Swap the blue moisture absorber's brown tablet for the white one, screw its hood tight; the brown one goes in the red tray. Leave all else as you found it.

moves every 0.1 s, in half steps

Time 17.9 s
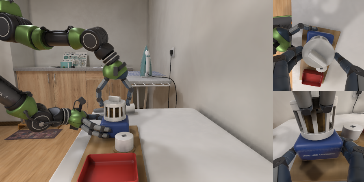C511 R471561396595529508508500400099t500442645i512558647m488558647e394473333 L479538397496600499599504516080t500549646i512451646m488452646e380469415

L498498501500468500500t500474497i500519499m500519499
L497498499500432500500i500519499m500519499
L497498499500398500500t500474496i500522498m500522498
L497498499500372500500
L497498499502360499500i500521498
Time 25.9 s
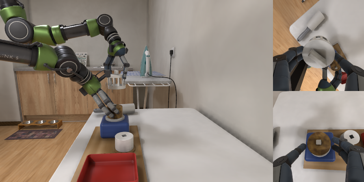C511 R477544397559580510516501401068t500458645i512543647m488543647e385475318 L476516439497600502581503442076t500547645i512455647m488455647e379470429

Rm500502500
R502498499498500508500
hold
hold
hold
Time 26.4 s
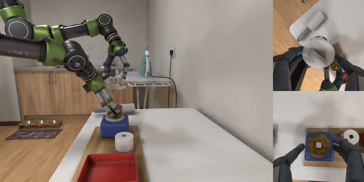C511 R478544397552585509517500401074t500454645i512545647m488545647e388475320 L476516439497600502581503442076t500547645i512455647m488455647e379470429

hold
R498498501
Rt500509500i500492500m500492500
R496498500t500512500i500488500m500488500
Rt500512500i500488500m500488500
R495498499t500510500i500488500m500488500
Rt500503499i500498499m500498499
Rt500508498i500495499m500495499
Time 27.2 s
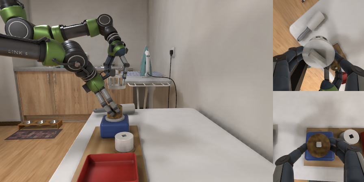C511 R478544397553585509517500401053t500465646i512535647m488534647e388475320 L476516439497600502581503442076t500547645i512455647m488455647e379470429

Rt500514497i500490498m500491498
Rt500514497i500489498m500490498
R497486499t500516497i500486498m500487498
R499468498i500486497
R499444498
R499426498
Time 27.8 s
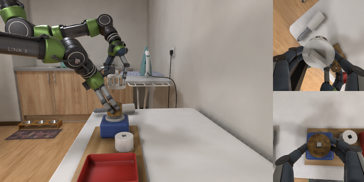C511 R478541397553585509517500401051t500467645i512535647m488534647e387475320 L476516439497600502581503442076t500547645i512455647m488455647e379470429

R498420489500502500500
R501422474500506500500
R503446445500514500500
R505482409500522500500
R506514380500528500500
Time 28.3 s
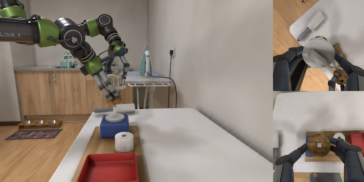C511 R478528391553585506511500401050t500467645i512534647m488534647e383475316 L476516439497600501581503442076t500547645i512455647m488455647e379470429

R510532362500532500500
R509538358500534500500
R509542358499534498500
R509544358499534498500
R508546356499534498500
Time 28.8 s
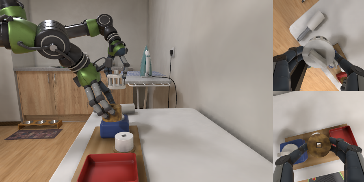C511 R480535363553585495490500401050t500467645i512534647m488534647e372474312 L476516439497600502581503442076t500547645i512455647m488455647e379470429

R509550360499530498500
R509560369497526499500
R505562390498518501500
R504558419
R502542448
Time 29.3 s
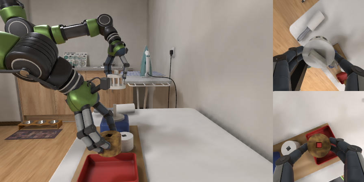C511 R482546339551585487474500403050t500467645i512534647m488534647e368473315 L476516439497600502581503442076t500547645i512455647m488455647e379470429

R500526472
R499512487
hold
R499500498499500498500
hold
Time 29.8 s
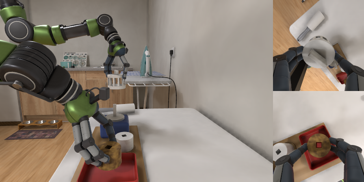C511 R482550335551585486473500404050t500467645i512534647m488534647e369473316 L476516439497600502581503442076t500547645i512455647m488455647e379470429

hold
hold
R498510501500504500500
R499522503500506500500
R500534504500510500500
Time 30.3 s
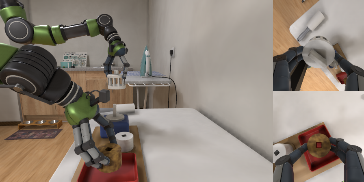C511 R483552336551585485472500404050t500467645i512534647m488534647e369474316 L476516439497600502581503442076t500547645i512455647m488455647e379470429

R501540506500510500500
R501538506500510500500
R501534506500510500500
R499524503
R499514503
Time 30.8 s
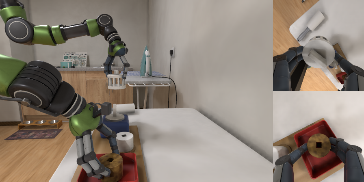C511 R483559337550585481465500406050t500467645i512534647m488534647e373474316 L476516439497600502581503442076t500547645i512455647m488455647e379470429

hold
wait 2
Rt500512497i500490498m500490498
R497496499t500504500i500497500m500497500
R497480499t500499500i500501500m500501500
R497458499t500498500i500502500m500502500
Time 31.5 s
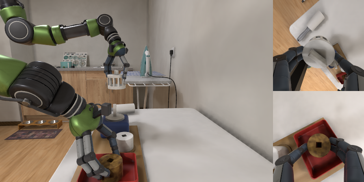C511 R483559337549585481465500406053t500465645i512536647m488535647e373474316 L476516439497600502581503442076t500547645i512455647m488455647e379470429

R499430503500498500500t500497500i500503500m500503500
R502416511500494500500t500496500i500504500m500504500
R504432530500480500500t500494500i500504500m500505500
R507460552500466500500
R511486566500456500500
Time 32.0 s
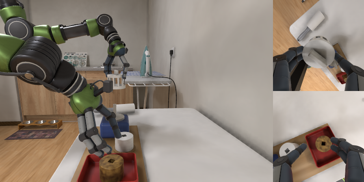C511 R484547342551585487476500403064t500459645i512540647m488540647e370474315 L476516439497600502581503442076t500547645i512455647m488455647e379470429

R513500574502452499500i500501500
R512506576502450499500
R513508578502448499500
R513508578500448500500
R512508576500448500500
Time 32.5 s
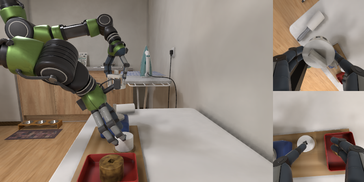C511 R487548357553585505510499400065t500458645i512541647m488541647e378475316 L476516439497600502581503442076t500547645i512455647m488455647e379470429

R512508572501452502500
R510508564503458501500
R508504546503470501500
R503502529500480500500
R501500513500490500500
